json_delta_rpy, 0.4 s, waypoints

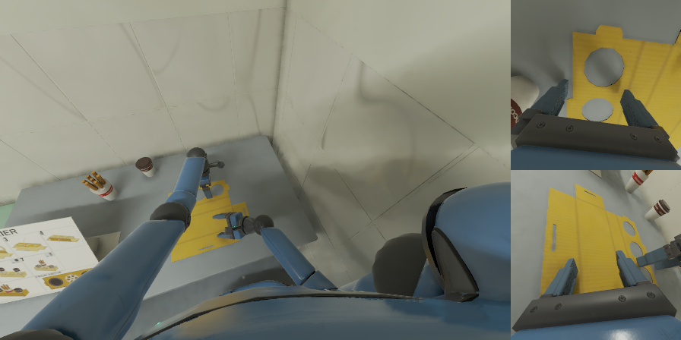R 420 71 898, 36 76 -53, 79 6 61, 70. L 633 102 877, -5 0 -100, -100 -1 5, 94. Base. Camera 103 -17 1693, 58 -13 -81, -22 -98 0

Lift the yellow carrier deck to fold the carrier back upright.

{"right": {"position": {"x": 0.0, "y": 0.5, "z": -16.2}, "rotation": {"roll": -0.2, "pitch": -0.3, "yaw": 0.1}}, "left": {"position": {"x": 0.4, "y": -0.4, "z": -17.0}, "rotation": {"roll": 0.0, "pitch": -0.1, "yaw": 0.4}}, "base": {"forward": -0.1, "left": 0.1, "turn_left": 0.0}}
